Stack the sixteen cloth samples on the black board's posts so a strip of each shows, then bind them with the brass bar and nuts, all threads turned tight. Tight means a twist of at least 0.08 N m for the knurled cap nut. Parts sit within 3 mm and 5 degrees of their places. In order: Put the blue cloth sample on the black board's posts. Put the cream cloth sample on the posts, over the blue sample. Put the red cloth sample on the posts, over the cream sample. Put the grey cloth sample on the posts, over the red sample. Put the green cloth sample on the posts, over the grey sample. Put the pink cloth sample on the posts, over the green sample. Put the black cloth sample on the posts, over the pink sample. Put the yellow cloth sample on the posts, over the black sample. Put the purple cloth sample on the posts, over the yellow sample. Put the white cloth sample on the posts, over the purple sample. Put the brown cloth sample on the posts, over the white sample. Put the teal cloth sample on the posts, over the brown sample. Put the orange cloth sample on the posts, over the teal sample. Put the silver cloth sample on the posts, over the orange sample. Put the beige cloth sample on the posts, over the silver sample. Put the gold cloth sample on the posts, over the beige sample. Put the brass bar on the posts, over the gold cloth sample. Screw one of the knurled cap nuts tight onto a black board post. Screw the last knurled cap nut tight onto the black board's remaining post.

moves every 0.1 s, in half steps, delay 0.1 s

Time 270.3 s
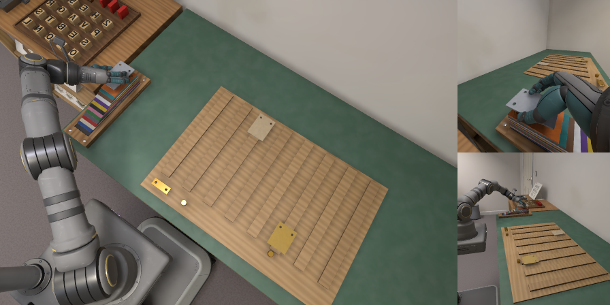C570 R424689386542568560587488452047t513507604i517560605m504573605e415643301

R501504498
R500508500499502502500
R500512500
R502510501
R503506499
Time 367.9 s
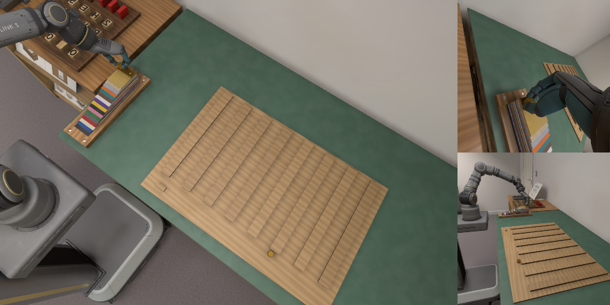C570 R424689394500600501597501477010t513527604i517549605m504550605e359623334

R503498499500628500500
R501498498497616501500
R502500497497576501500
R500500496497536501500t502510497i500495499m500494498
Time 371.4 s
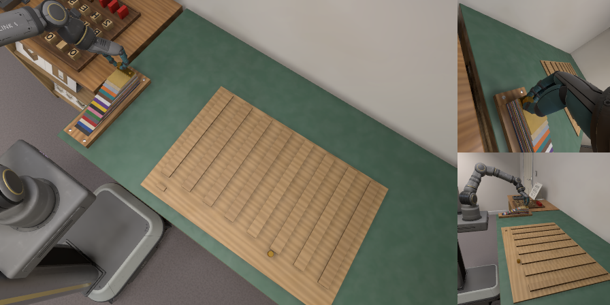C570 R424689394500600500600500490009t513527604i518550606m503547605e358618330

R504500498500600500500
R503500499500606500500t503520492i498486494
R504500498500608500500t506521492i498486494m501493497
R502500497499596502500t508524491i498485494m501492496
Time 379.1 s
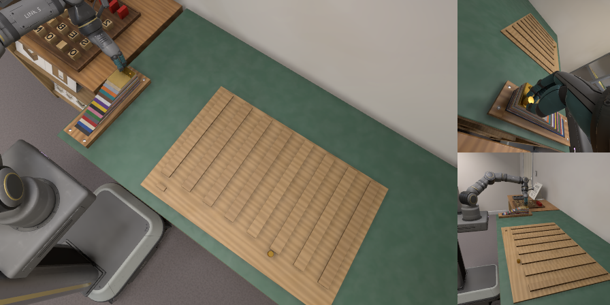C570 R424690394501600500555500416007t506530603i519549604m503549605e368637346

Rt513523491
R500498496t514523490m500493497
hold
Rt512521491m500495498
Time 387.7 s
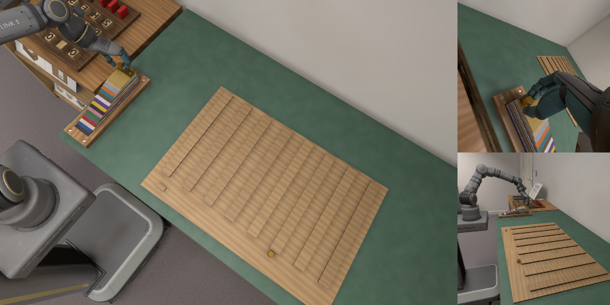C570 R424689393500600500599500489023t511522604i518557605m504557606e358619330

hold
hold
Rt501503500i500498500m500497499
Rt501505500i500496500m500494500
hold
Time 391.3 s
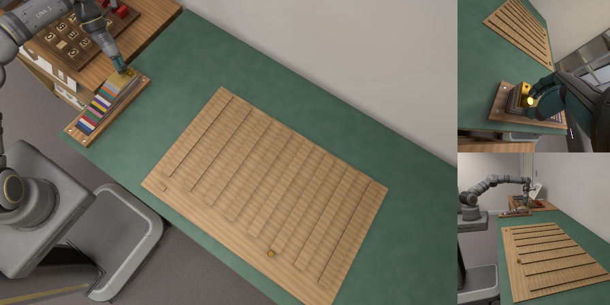C570 R424689393500600500549500413029t511518604i518559605m503559605e370639347

Rt501501500
R501490498
R503470499
R503442499500486500500
R503410499500450500500
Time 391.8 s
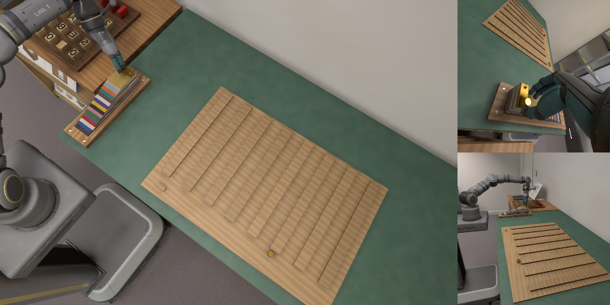C570 R424685393500600500550500414028t512519604i518559605m503559605e370637346

R505386496500414500500
R517374487500392500500e448394413
R540382473500384500500e468390393
R569404458500384500500
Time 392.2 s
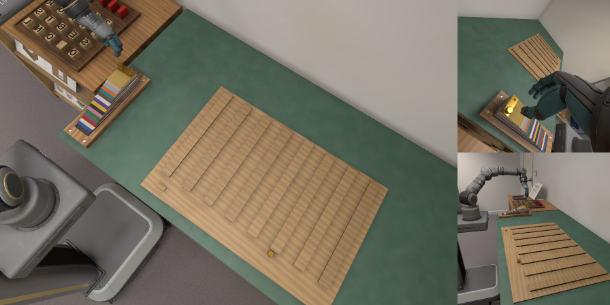C570 R426667392500600500585500447028t512519604i518559605m503559605e364626338

R591432444500384500500
R606462436500384500500
R608484433501386498500
R603498432501394498500
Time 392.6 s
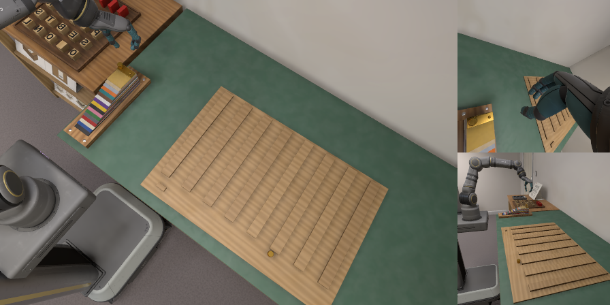C570 R441656383499600500599501515028t512519604i518559605m503559605e367608316

R594502432501402498500
R586504426500406500500
R578506419501404498500
R571510408503400499500
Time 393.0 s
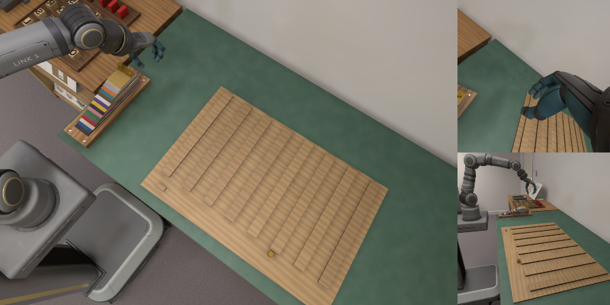C570 R457657370499600499573502569028t512519604i518559605m503559605e377604304

R563516395503392499500
R551520383503386499500
R538524375503382499500
R528528371502382501500
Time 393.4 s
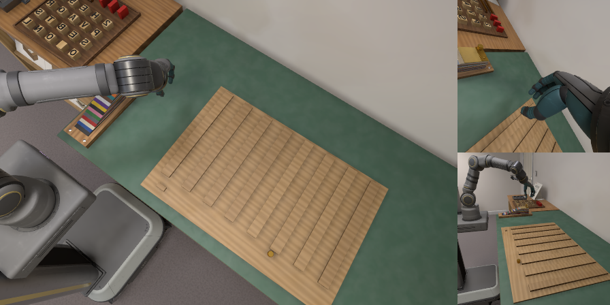C570 R468660349501600500508500600028t512519604i518559605m503559605e392608306

R522532370500382500500
R519530378499390502500
R516526399499408502500
R511520418498426503500
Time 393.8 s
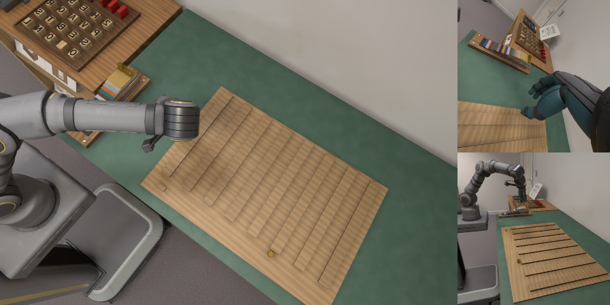C570 R471664330501600501450500587028t512519604i518559605m503559605e406615306

R508518430498436503500
R511524422496450502500e542532470
R514534405497470501500e532520456
R518554396e524512449
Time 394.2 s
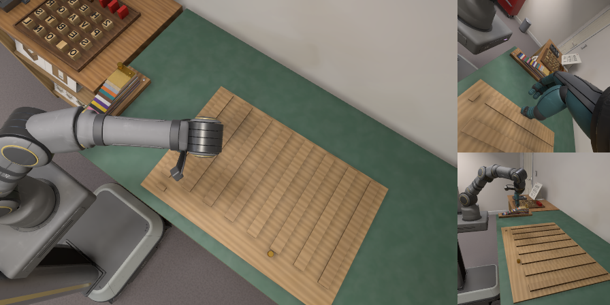C570 R473668316500600500423500563028t512519604i518559605m503559605e417623303

R516574399
R513598423
R508616449
R504618472
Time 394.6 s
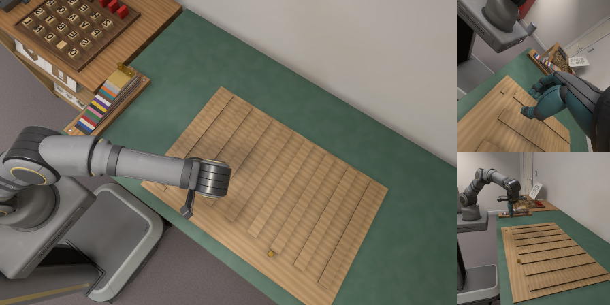C570 R476682300500600500421500561028t512519604i518559605m503559605e421626296

R501610487
R499582497
hold
R501516503
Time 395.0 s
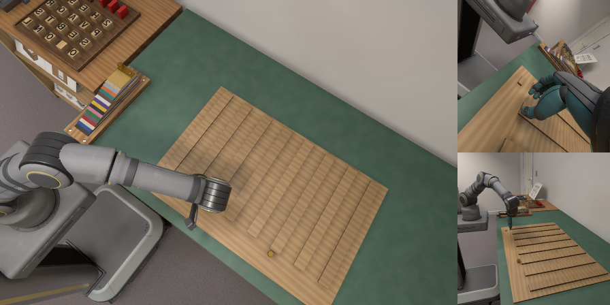C570 R476700297500600500421500561028t512519604i518559605m503559605e425631295

hold
hold
R500498500
B500498500
B500489500
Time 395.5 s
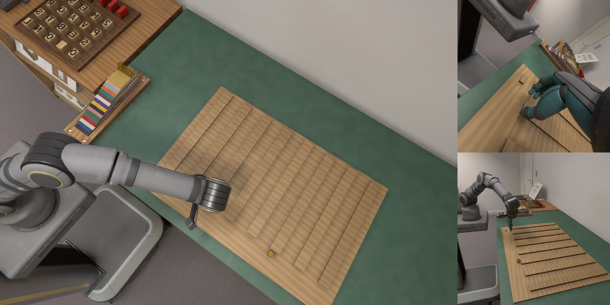C570 R476701297500600500421500561028t512519604i518559605m503559605e425631295

B500477500
B500465500
B500455500
B500445501
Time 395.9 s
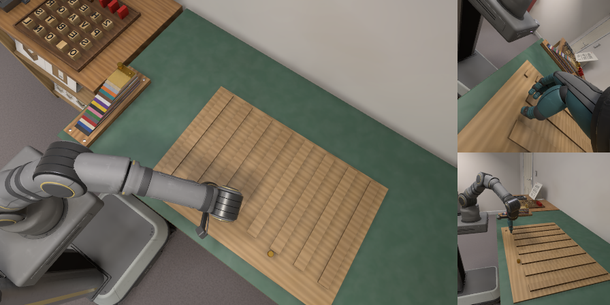C570 R486701290500600500421500561028t512519604i518559605m503559605e436631287

B500438501
B500434500
B500432500
B500432501
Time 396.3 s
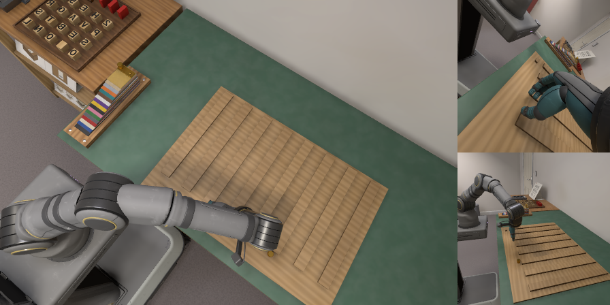C570 R505701276500600500421500561028t512519604i518559605m503559605e451631276

B500434501
B500439500
B500447500
B500456500
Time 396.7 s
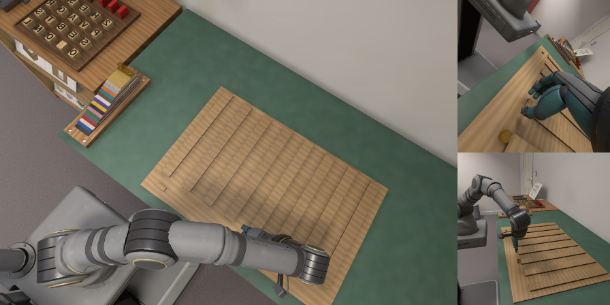C570 R529701259500600500421500561028t512519604i518559605m503559605e478631257

B500467500
B500478500
hold
hold
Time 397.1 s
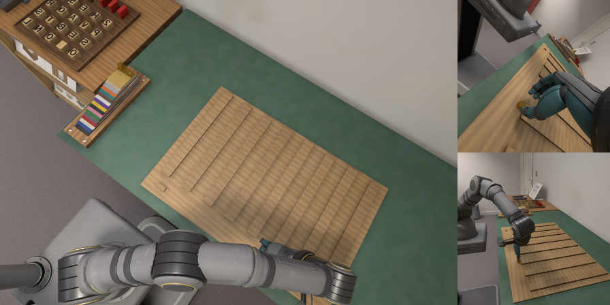C570 R537701253500600500421500561028t512519604i518559605m503559605e486631251

hold
hold
hold
R502512501
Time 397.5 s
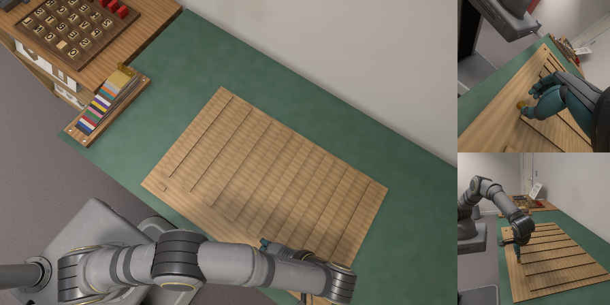C570 R537701254500600500421500561028t512519604i518559605m503559605e486631251

R501524503
R501530503
R500528500
R500522500
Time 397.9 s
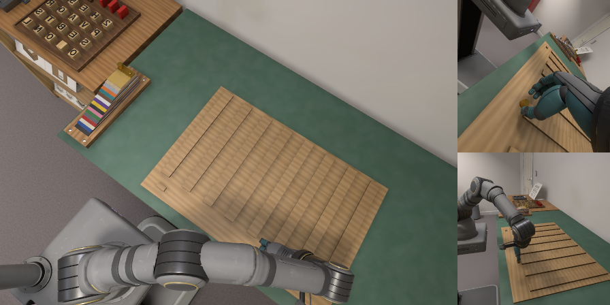C570 R537705254500600500421500561028t512519604i518559605m503559605e487632252

R500516500
hold
R499504502
hold
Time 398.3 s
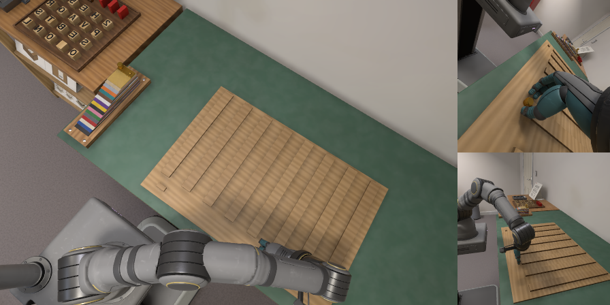C570 R537707254500600500421500561028t512519604i518559605m503559605e487633252

hold
hold
Rt500505500i500496500m500496500
hold
Ri500496500m500496500
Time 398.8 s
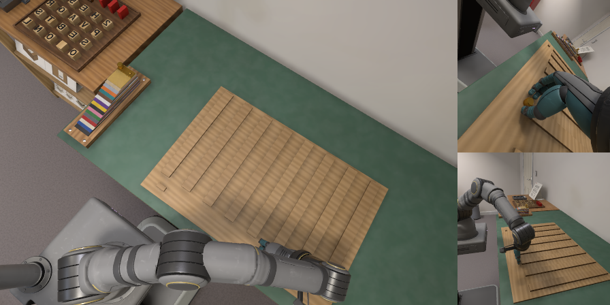C570 R537707254500600500421500561022t513522604i518556605m503557605e487633252

Rt500504500i500496500m500496500
Rt500504500i500496500m500496500
Rt500504500i500496500m500496500
Rt500504500i500496500m500496500
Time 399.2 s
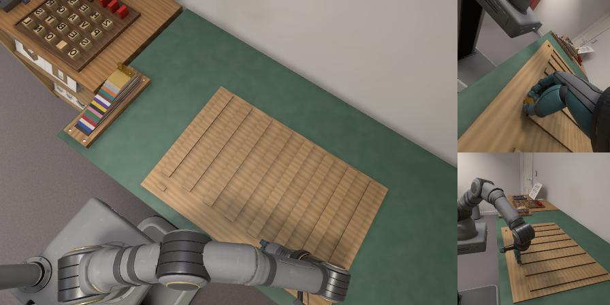C570 R537707254500600500421500561015t513526604i518552605m503553605e487633252

Rt500504500i500496500m500496500
Rt500501500i500499500m500501500
Rt500505498i500497499m500499499
Rt501509497i500495498m500498499
hold
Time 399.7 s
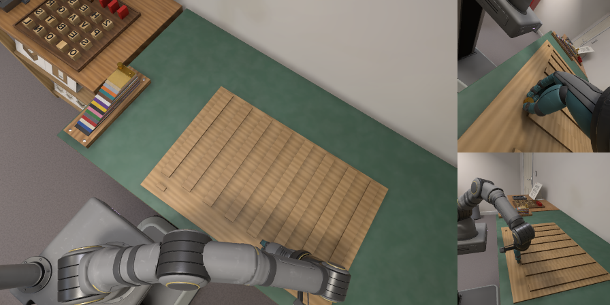C570 R537707254500600500421500561011t513527604i518550605m503551605e487633252

R500488500t501507498m500497499
R502466501t500506499i499496499
R493440515500496500500
R480420539500488500500
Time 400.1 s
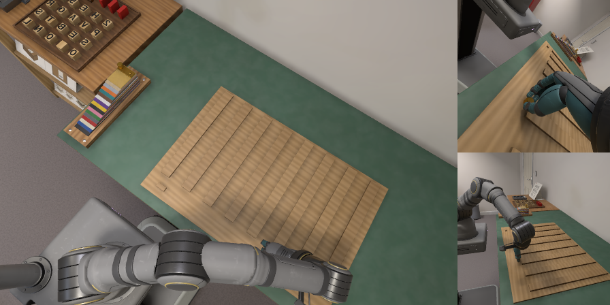C570 R537704254500600500421500561011t513528604i518550605m503551605e487632251

R462418568500480500500
R448434590500476500500
R441454607499474502500
R435470615499472502500
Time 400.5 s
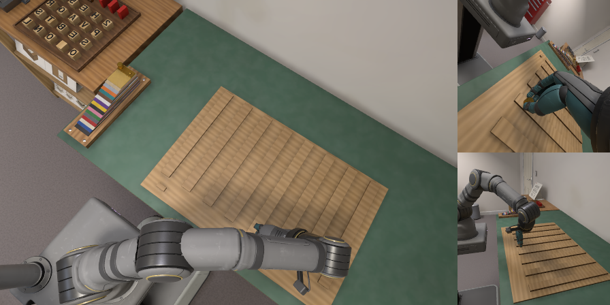C570 R530691266501600500414501551011t513528605i517550605m503551605e480624255

R433478619501472503500t501508497i500495498
R433480619502472501500e459480543
R434480617502472501500
R436480618500472500500
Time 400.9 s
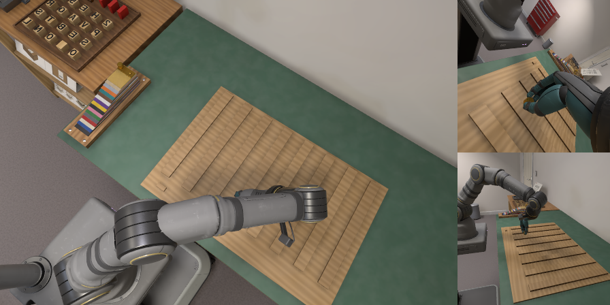C570 R517687289500600500406500534010t513528604i518550605m503551605e471618264

R434480617500474500500
R434482617500474500500
R433482619502474501500
R433482619502472501500
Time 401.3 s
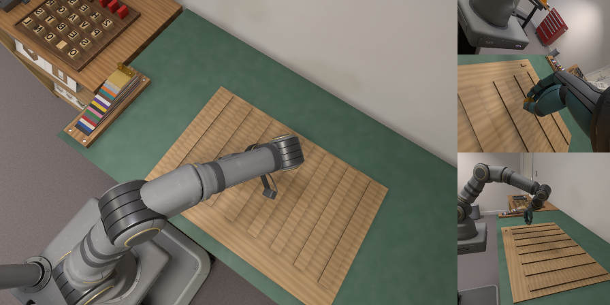C570 R507684307500600499402501520010t513528604i518550605m503551605e467618269

R436480618502472501500i500494498
R434480617500472500500
R436482618500474500500
R433482619502474501500m501497499
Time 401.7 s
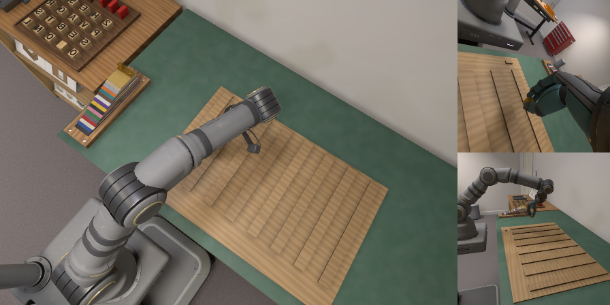C570 R496680328500600500400500503010t513528604i518550605m503551605e465622277

R439486610502476501500
R447492597502480501500
R461498570500488500500
R478500538502494501500
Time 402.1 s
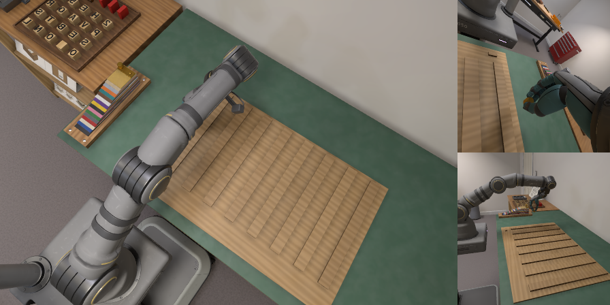C570 R486678347500600500401500489010t513528604i518550605m504551605e465633289

hold
hold
hold
hold
hold
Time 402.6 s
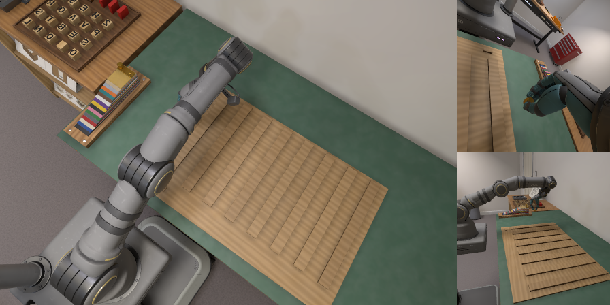C570 R484679350500600500401500487010t513528604i518550605m504551605e466639293

hold
R502498497
hold
hold
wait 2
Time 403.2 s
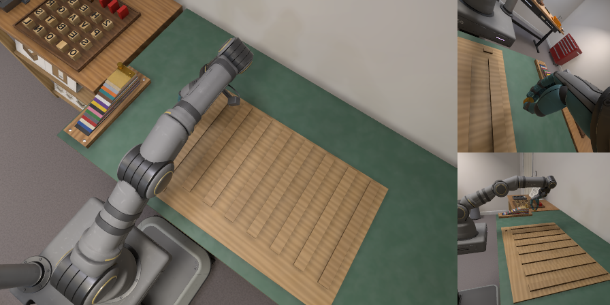C570 R484678350500600500401500487010t513528604i518550605m504551605e466639292

B500503500
B500512500
B500525500
B500538500
B500549500
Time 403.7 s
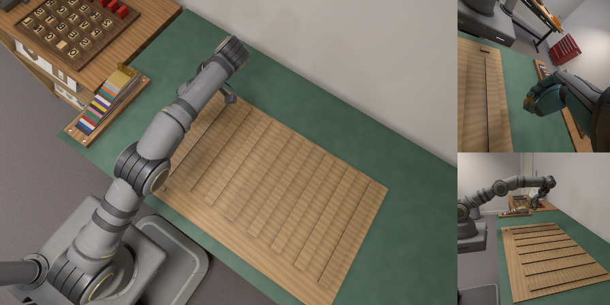C570 R481678353499600500401500488010t513528604i518550605m504551605e462639295

B500558500
R499500502 B500564500
B500566500
B499565501
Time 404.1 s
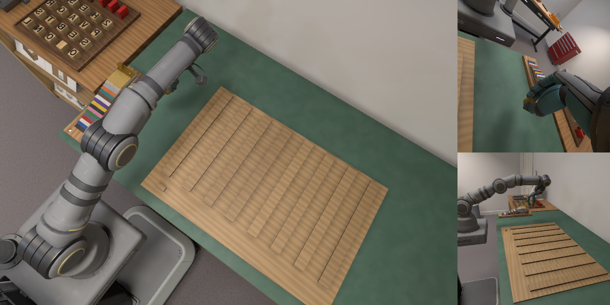C570 R462678366500600500401500487010t513528604i518550605m504551605e443639309

B499562501
B500556500
B500546500
B500534500
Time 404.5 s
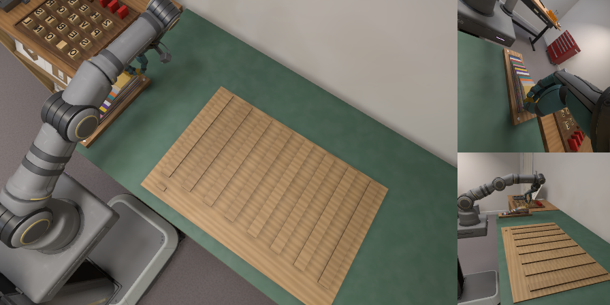C570 R440678381500600500401500487010t513528604i518550605m504551605e422639324

R505498496500500500500 B500521500
hold
hold
hold
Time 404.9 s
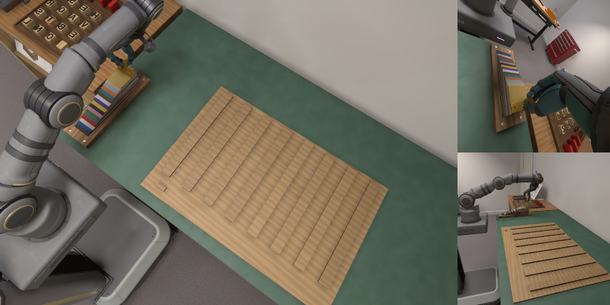C570 R432679387500600500401500487010t513528604i518550605m504551605e414639329

hold
hold
hold
R500522500
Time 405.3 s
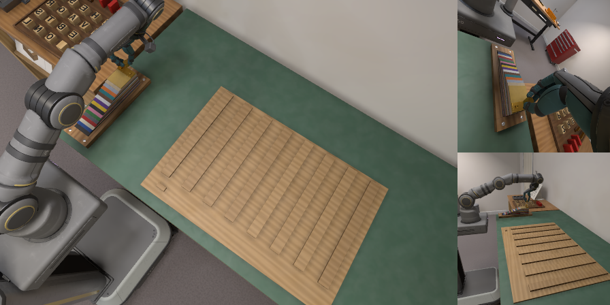C570 R432679387500600500401500487010t513528604i518550605m504551605e414639329

R497542501
R497546501
R500532500t502508498m500496498
R500520500
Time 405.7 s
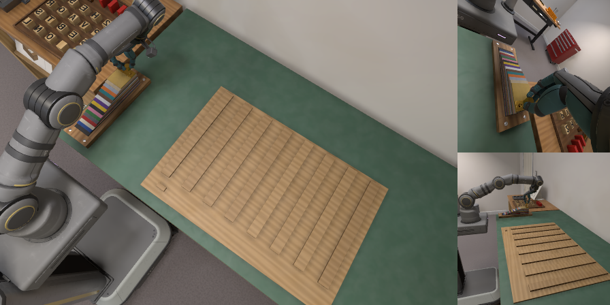C570 R432685387500600500401500487010t513528604i518550605m504551605e414638329

R500516500
R500512500
R501510498
hold
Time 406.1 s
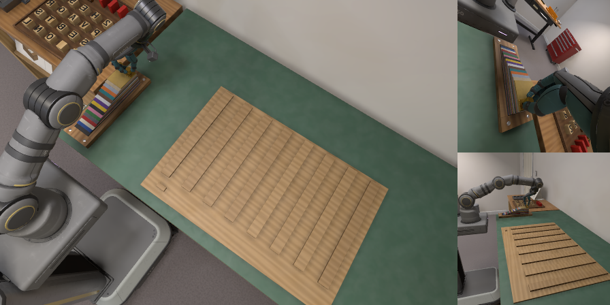C570 R432688387500600500401500487010t514528604i518550605m504550604e414638329

hold
hold
R501500498500544500500t500509497
R500500500500588500500t500510497i499494498
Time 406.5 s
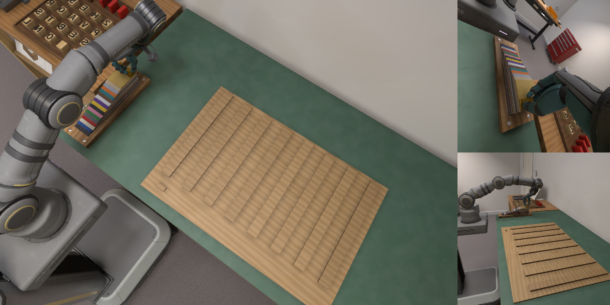C570 R432688387500600500401500487010t514528604i518550605m504550604e414638329

R499498497500620500500
R498498499500628500500
R500498500502630501500
R500498500502632501500
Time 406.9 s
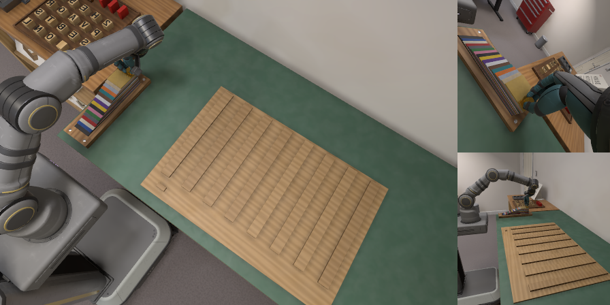C570 R432688387500600500416500554010t513528604i518550605m504551605e407619316

R500498500500630500500
R502500501500630500500
R502500501500626500500
R502500501500622500500
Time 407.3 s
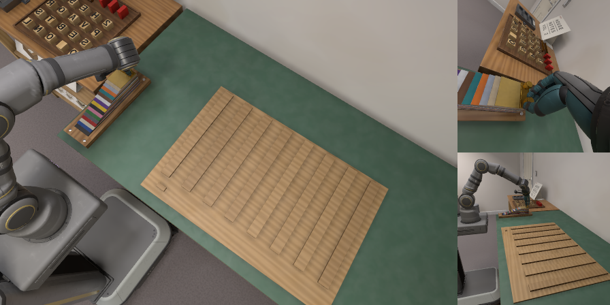C570 R431688388500600499470500595010t513528604i517550605m504551605e398610307

R502500501501612498500
R502500501501602498500e431494504
R502500504501596498500
R502502504500600500500
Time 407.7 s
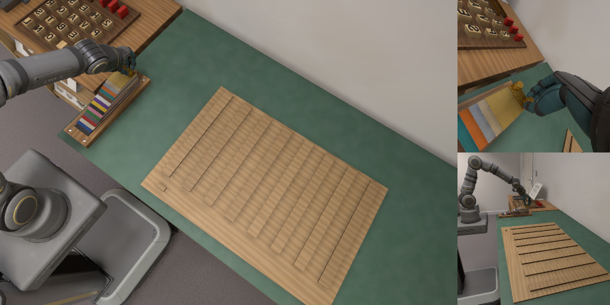C570 R431688388499600500539501592010t513529604i518550605m504551605e387606303

R505500503498608499500
R506498501498618496500
R506498501498626496500
R506498501498630496500
